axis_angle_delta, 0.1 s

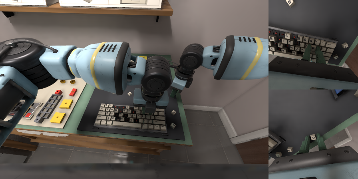R 515 -202 23, -1 0 -100, 86 -51 -1, 25. L 399 -54 49, 0 0 -100, -10 -100 0, 17. Base. Head 0 51. Camera 213 0 429, 62 0 -78, 0 -100 0

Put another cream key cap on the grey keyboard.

right position: 0.0 0.0 -0.3; rotation: 0.52 -0.74 -0.42 0.1
left position: 0.0 0.0 0.0; gripper: 1.3
